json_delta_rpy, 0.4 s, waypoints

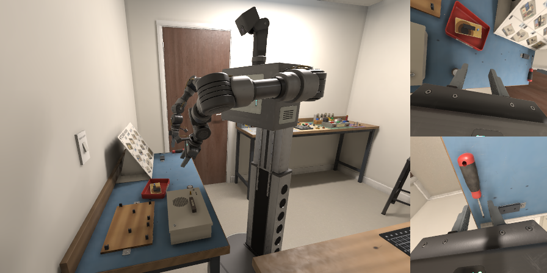R 238 -649 73, 19 -7 -98, 32 95 0, 40. L 397 -134 159, 23 -50 -84, -38 -84 39, 48. Base. Camera 762 638 518, -52 -81 -27, -84 54 0

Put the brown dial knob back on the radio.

{"right": {"position": {"x": 0.7, "y": -0.3, "z": 17.1}, "rotation": {"roll": 0.1, "pitch": 0.0, "yaw": 0.0}}, "left": {"position": {"x": -22.9, "y": 27.2, "z": -112.2}, "rotation": {"roll": 16.8, "pitch": -19.4, "yaw": -8.2}}}
